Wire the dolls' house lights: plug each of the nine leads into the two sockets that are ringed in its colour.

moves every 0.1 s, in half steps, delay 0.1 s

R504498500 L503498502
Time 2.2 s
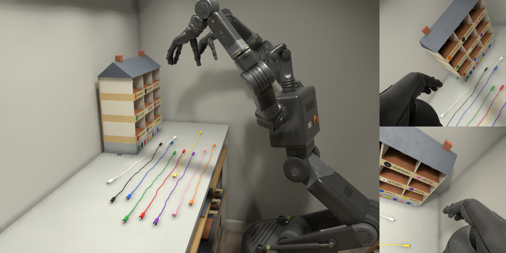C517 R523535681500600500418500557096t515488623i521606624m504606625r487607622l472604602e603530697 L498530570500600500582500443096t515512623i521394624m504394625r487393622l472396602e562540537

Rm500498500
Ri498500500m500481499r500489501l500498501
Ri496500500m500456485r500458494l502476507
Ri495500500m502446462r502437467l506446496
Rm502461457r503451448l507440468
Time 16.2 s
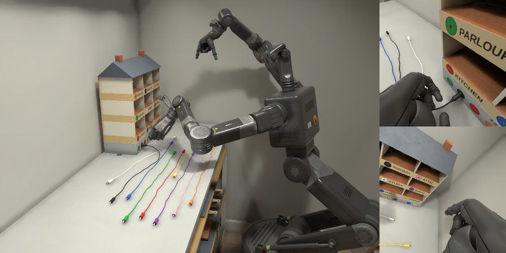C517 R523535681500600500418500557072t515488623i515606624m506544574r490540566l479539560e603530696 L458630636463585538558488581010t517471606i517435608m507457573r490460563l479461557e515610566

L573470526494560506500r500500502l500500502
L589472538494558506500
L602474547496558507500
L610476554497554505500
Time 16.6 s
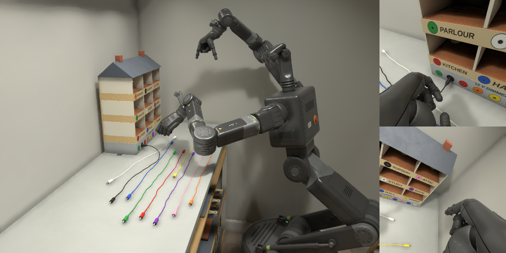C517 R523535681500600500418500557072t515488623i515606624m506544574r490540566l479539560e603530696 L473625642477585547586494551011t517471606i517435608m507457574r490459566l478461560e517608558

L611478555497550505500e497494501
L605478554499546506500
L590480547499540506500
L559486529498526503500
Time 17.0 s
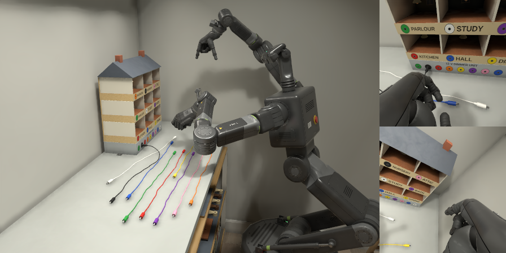C517 R523536681500600500418500557072t515488623i515606624m506544574r490540566l479539560e603530696 L495621653490585551598499520011t517471606i517435608m507457574r490459566l478461560e516607560

L525494512
hold
hold
hold
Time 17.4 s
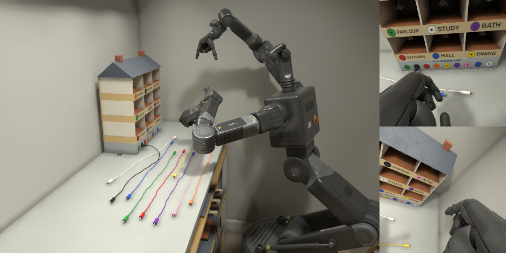C517 R523536681500600500418500557072t515488623i515606624m506544574r490540566l479539560e603530696 L500620655493586551599500512011t517472606i517435608m507457574r490459566l478461560e516607561

B501501500
B504509500
L502498501 B511522499
B518535498
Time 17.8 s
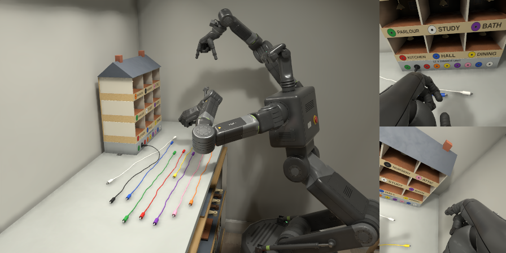C517 R521535680499600500418500557072t515488623i515606624m506544574r490540566l479539560e599530694 L497619654493586551599501512011t517472606i517435608m507457574r490459566l478461560e512607559

B522541498
B521539498
B515530499
B507515499
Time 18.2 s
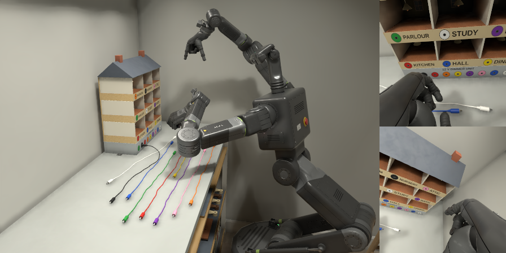C517 R501536671501600501418501557072t515488623i515606624m506544574r490540566l479539560e584530686 L478621645494586551599499512011t517472606i517435608m507457574r490459566l478461560e496607552

hold
hold
hold
hold
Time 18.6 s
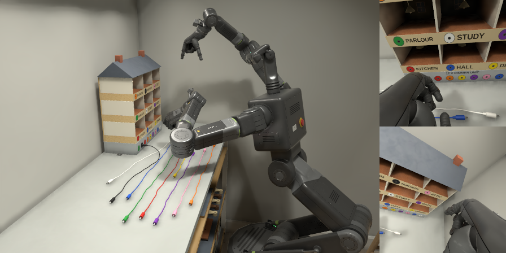C517 R505535672499600500418500557072t515488623i515606624m506544574r490540566l479539560e584530686 L481619646493586551599501512011t517472606i517435608m507457574r490459566l478461560e495607552

hold
hold
hold
hold
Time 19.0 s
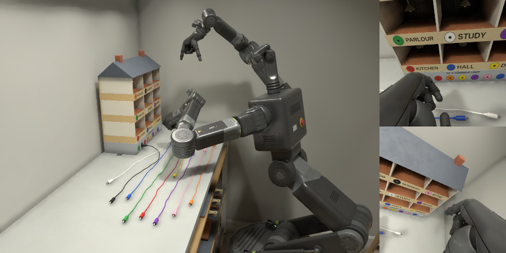C517 R502536671500600500418500557072t515488623i515606624m506544574r490540566l479539560e583530685 L479620645494586551599500512011t517472606i517435608m507457574r490459566l478461560e495607551

hold
hold
L492508530500522500500
L483516562503546499500
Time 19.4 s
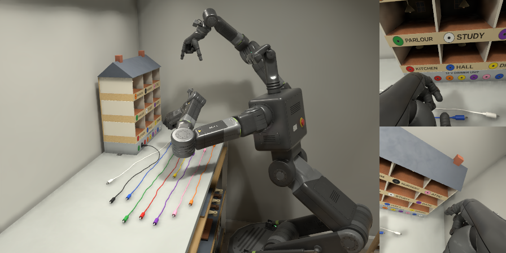C517 R503535671500600500418500557072t515488623i515606624m506544574r490540566l479539560e583530685 L479620646494586551599500511011t517472606i517435608m507457574r490459566l478461560e495608551

L478524582503560499500
L478526582503560499500
L482538575503552499500
L487552562504542500500
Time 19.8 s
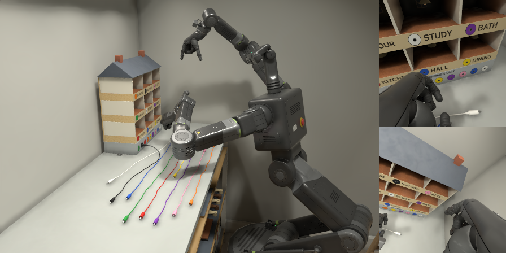C517 R503536671500600500418500557072t515488623i515606624m506544574r490540566l479539560e583530686 L475627663517585549595499469011t517472606i517435608m507457574r490459566l478461560e494612556

L497564542503526502500
L503564523e506524506
L506540510
L505514503
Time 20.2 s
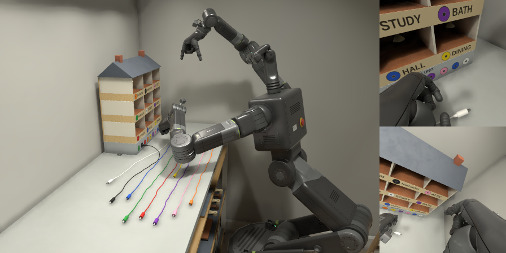C517 R503535671500600500418500557072t515488623i515606624m506544574r490540566l479539560e583530686 L475638668522585548591500458011t517472606i517435608m507457574r490459566l478461560e495616558

hold
R503498502
hold
L507504511500498500500
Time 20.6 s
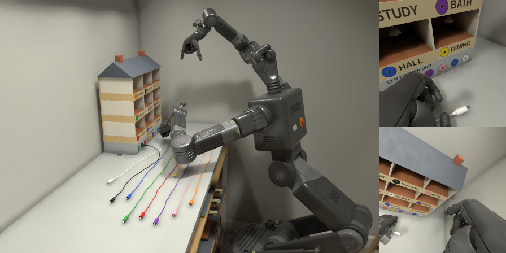C517 R503535671500600500418500557072t515488623i515606624m506544574r490540566l479539560e583530686 L475639668522585549591500458011t517472606i517435608m507457574r490459566l478461560e495617558

L517516531498496499500
L524528542498494499500
L522532538
L515532522500496500500
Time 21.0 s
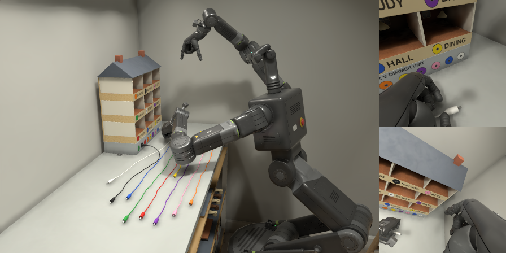C517 R503535672500600500418500557072t515488623i515606624m506544574r490540566l479539560e583530685 L478644675521585548592499461011t517472606i517435608m507457574r490459566l478461560e494621564

L508528509
L505520503
hold
hold
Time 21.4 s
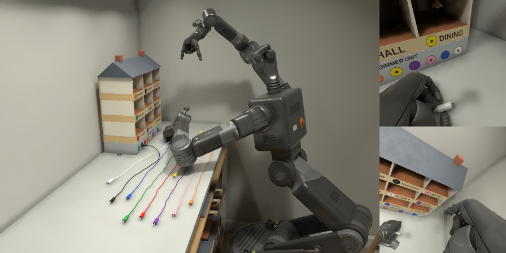C517 R503535671500600500418500557072t515488623i515606624m506544574r490540566l479539560e583530685 L479648676521585549592500462011t517472606i518435607m507457574r490459566l478461560e495623565

hold
Lt500497501i500502501
Lt500495501i500504501
Lt500496500i501504500
Lt500497500i501505500
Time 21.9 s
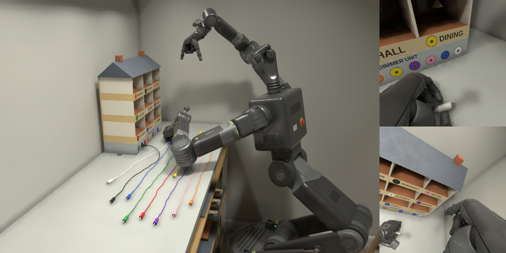C517 R503535671500600500418500557072t515488623i515606624m506544574r490540566l479539560e583530685 L479648676521585549592500462005t518468607i518438608m507457574r490459566l478461560e495623565

Li501505500
Lt499498500i500505500
Lt499498500i500505500
Lt500496498i501505498l501500499
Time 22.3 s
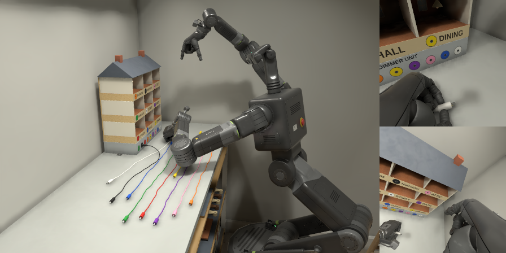C517 R503535671500600500418500557072t515488623i515606624m506544574r490540566l479539560e583530685 L479648676521585549592500462001t518466607i518443608m507457574r490459566l478461560e495623565

Lt501485491i503514491m500500498r500500498l501500498
L503502499t503475483i505522483m500500497r500500497l501500497
L503498499t504474482i506524481m500500497r500500497
L503482499m500500497r500500497l501500497
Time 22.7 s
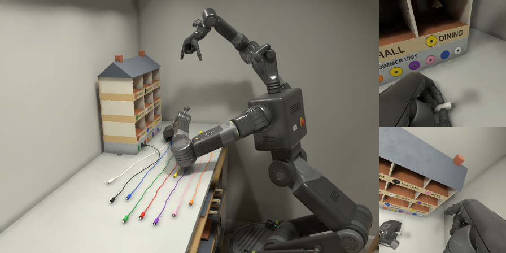C517 R503535671500600500418500557072t515488623i515606624m506544574r490540566l479539560e583530685 L479648676521585549592500462000t518464606i519444608m507457571r490459563l479461557e495623565

L502464501500498500500t504474481m500500497r500500497
L502450513501482498500t503476483i506524482m500500497r500500497l500500498
L503450527500464493500t503480486i505521485m500500497r500500497l500500498e486488557
L503460539500448488500t502484489i504517488m500500497l500500498e488492581
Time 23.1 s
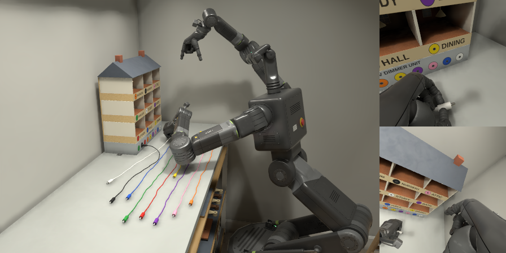C517 R503535671500600500418500557072t515488623i515606624m506544574r490540566l479539560e583530685 L479639679515584552597496477000t518464606i518444608m507457567r490460559l479461554e493621571

L503468543501442487500t501487492i503514491m500500497r500499497l500499498e492496594
L505476544501440487500t502484490i504516489m500500497l500499498e499498601
L505476544502440489500m500500497r500499498
L502474545502440489500m500499498r500499499l500499499
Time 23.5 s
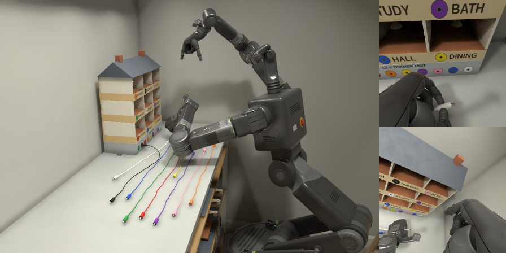C517 R503535671500600500418500557072t515488623i515606624m506544574r490540566l479539560e583530685 L478634688500583556598487518000t518464606i518444608m507457563r490459557l479460551e493620590

L504476546501440487500t502481488i504519487
L502478545501440487500i504518487m500498499r499499499l500499499
L501480542503440488500t502486491i503515490l500499499e525474600
L499484541505440487500t502488493i503513492r500499499e522456586
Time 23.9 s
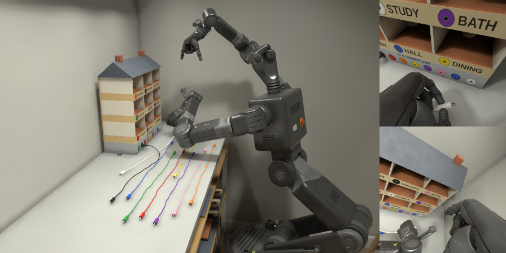C517 R503535671500600500418500557072t515488623i515606624m506544574r490540566l479539560e583530685 L477631697485582555580478555000t518464606i519444608m507455562r490458556l478458550e497617611

L497490537508442486500t502486492i503514491e519446571
L493496533511442485500t502484490i504516489r500499500e525458565
L490502529513442485500t502481488i504518487m500500501e531478562
L488508525515442486500t502484490i504516489
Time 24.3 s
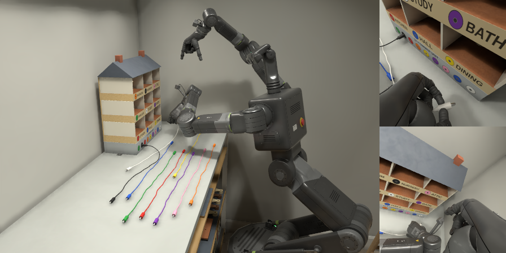C517 R503535671500600500418500557072t515488623i515606624m506544574r490540566l479539560e583530685 L475630703474581553554467577000t518464606i519444608m507454562r490457555l478458550e502609625

L484514523517444487500
L475530523517448487500e531494543
L469544521515456490500t502481488i504518487e524486535
L465550517508474493500t503477485i505522484e513480521
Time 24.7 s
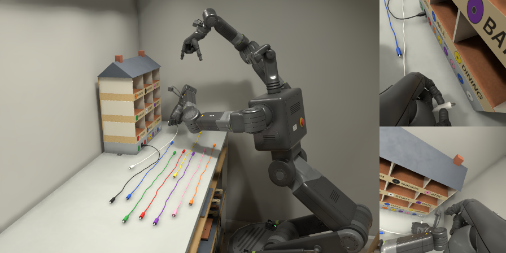C517 R503535672500600500418500557072t515488623i515606624m506544574r490540566l479539560e583530685 L470636708463578550521455587000t518464606i519444608m507454563r490457556l478458550e508608633

L467548509504490498500t504475483i506524482l500500501e504484509
L478530501t504473480i506526479e499494502
Le498498499
Lt504476483i506523482m500500499l501500500
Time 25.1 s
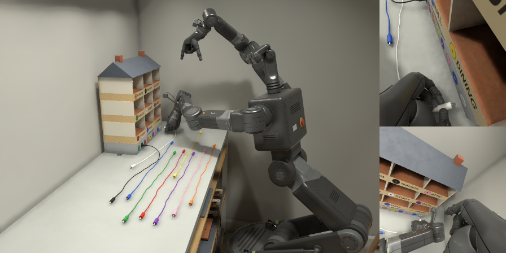C517 R503535672500600500418500557072t515488623i515606624m506544574r490540566l479539560e583530685 L465643709461578549516453587000t518464606i519444609m507454563r490457556l478458551e508606634

Lt503480487i505520486m500500498r500499498l500499499
L503498499t502484490i504516489l500499498
L497498501501498503500t501486492i503514491r500500499l500500499
L492496502502494508500m500500501l501500500
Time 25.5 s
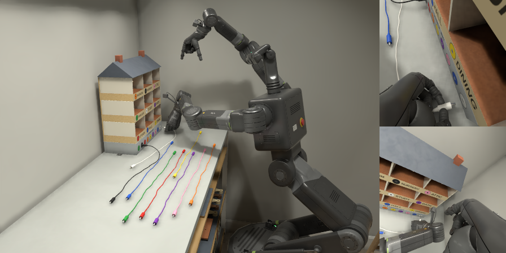C517 R503535671500600500418500557072t515488623i515606624m506544574r490540566l479539560e583530685 L465643709460577549516453587000t517464606i518444609m507454561r490456554l478458549e508606634

L487494502502494508500
L487494502
L487496502e503486506
L487496502e503482506
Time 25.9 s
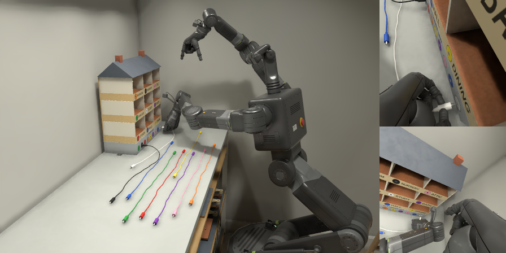C517 R503535672500600500418500557072t515488623i515606624m506544574r490540566l479539560e583530685 L462643710457576549515453587000t517464607i519444609m507454562r490457554l478457550e509604636

L490496501t502486492r500500501l500501501e503486506
Lt502485491i503516490e504492505
Lt503482489i504518488
Lt503479487i504520485
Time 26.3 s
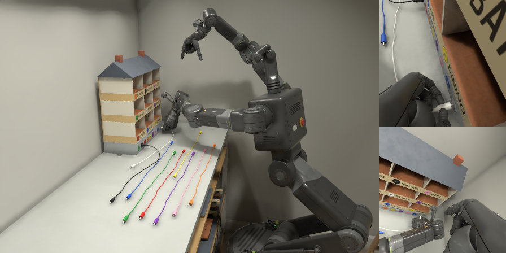C517 R503535671500600500418500557072t515488623i515606624m506544574r490540566l479539560e583530685 L461643710457576549515453587000t517464606i519444609m507454562r490457555l478458550e509603636

Lt504477485i505523483
Lt504474481i506525479
L497496501500498500500t505473480i507526478
L495496501
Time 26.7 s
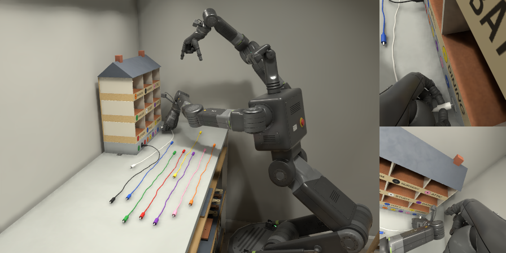C517 R503535671500600500418500557072t515488623i515606624m506544574r490540566l479539560e583530685 L461643710457576548515453587000t517464606i518444609m507454562r490457556l478458550e509602636

L492494502499496497500e514482515
L487494502499496497500e515476518
L486494501501496498500e514478520
L484494500500496500500e515482518
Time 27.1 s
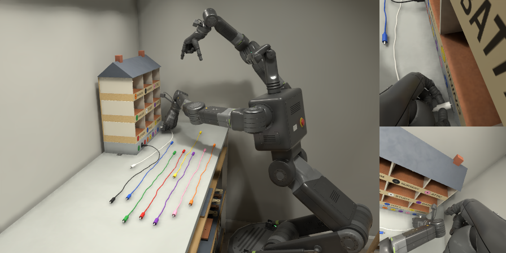C517 R503535672500600500418500557072t515488623i515606624m506544574r490540566l479539560e583530685 L459643710457577547512453587000t517463606i518443609m507454562r490457556l478458550e511599639

L484494500
L484494500
L484494500
L484494500502500501500
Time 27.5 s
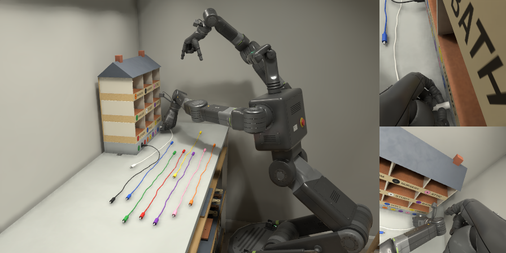C517 R503535671500600500418500557072t515488623i515606624m506544574r490540566l479539560e583530685 L459642711457577546511453588000t515461605i518442609m507454562r490457556l478458550e514598641

L485496498
hold
hold
L497496498t506478484i506527480m500501502r500501501l500500501
L503498499t505489495i504515490m500501505r500502504l501502502
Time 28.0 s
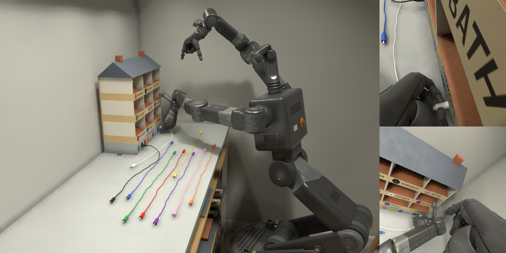C517 R503535672500600500418500557072t515488623i515606624m506544574r490540566l479539560e583530685 L459642711457577547511453588000t514461605i518441609m507454562r490457556l478458551e513598641

L504498500t503503501i500500497m500503508r500502507l501503505
L505494499t502510502i499493499m500501507r500502508l501502507
L513480489501502498500t502511502i499492500l501501506
L525464480498506499500t501508501i499493501m499499504r500501503e471508467
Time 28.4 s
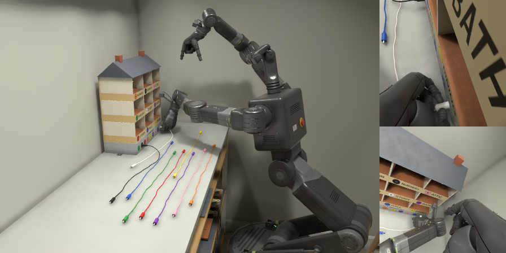C517 R502536672500600500418500557072t515488623i515606624m506544574r490540566l479539560e583530685 L459642711457577547511453587006t517468607i518437607m507457571r490460564l479461557e511598639

L534454473494522503500t501502500i500498500r500500502e460514454
L540456475491540508500t500499499i500501500
L542462478487552511500m500500501
L544468484484558512500
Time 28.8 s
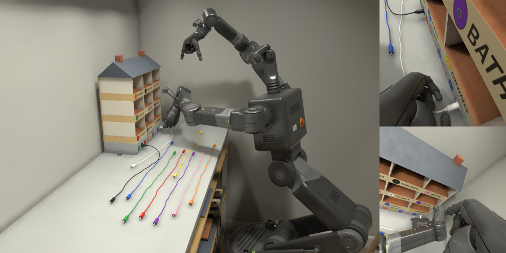C517 R503535671500600500418500557072t515488623i515606624m506544574r490540566l479539560e583530685 L467633706465578552533458585011t518471606i517434608m506456574r490460566l479461559e502600628

L542472487484558512500
L541472485486558513500
L540472482488558514500e472486449
L541474477488560514500e472482445
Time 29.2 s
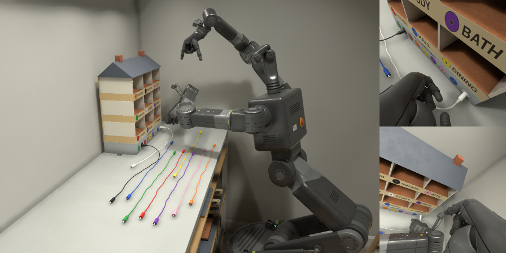C517 R503535671500600500418500557072t515488623i515606624m506544574r490540566l479539560e583530685 L474629704478581555564469571011t518471606i517434608m506457574r490460566l479461559e497599618

L539476472489558515500
L539478469491558516500
L536480465493558517500
L535482463494560518500
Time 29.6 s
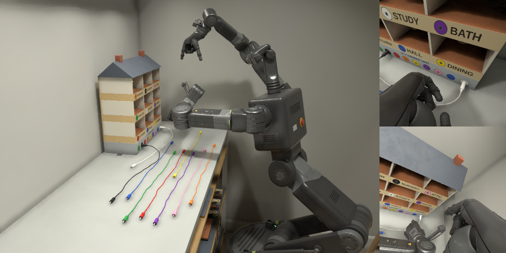C517 R503535671500600500418500557072t515488623i515606624m506544574r490540566l479539560e583530685 L483624697493583555592484536011t518471606i517434608m506457574r490460566l479461559e492597606

L536482461495560516500e480492419
L537482459495560516500e485490418
L537482459495558516500e489492420
L535484463495554516500e493496424
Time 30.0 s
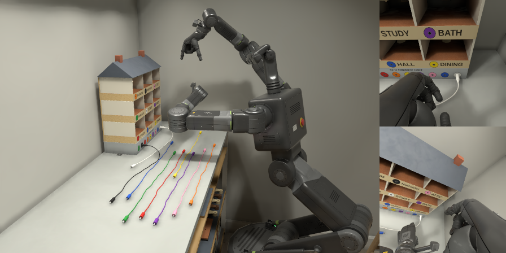C517 R503535671500600500418500557072t515488623i515606624m506544574r490540566l479539560e583530685 L490621690504584553600494502011t518471606i517434608m506457574r490460566l479461559e488595590

L524490475498536511500
hold
hold
hold
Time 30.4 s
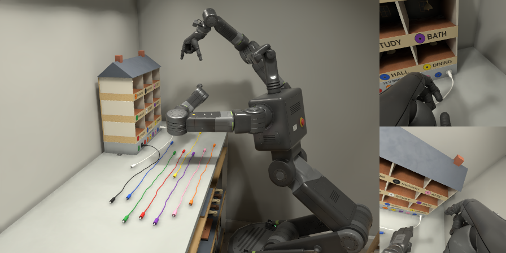C517 R503535671500600500418500557072t515488623i515606624m506544574r490540566l479539560e583530685 L494620685509585551598501481011t518471606i517434608m506457574r490460566l479461559e488595583

hold
L502496501500500500500 B500498504
B501494515
B503487531
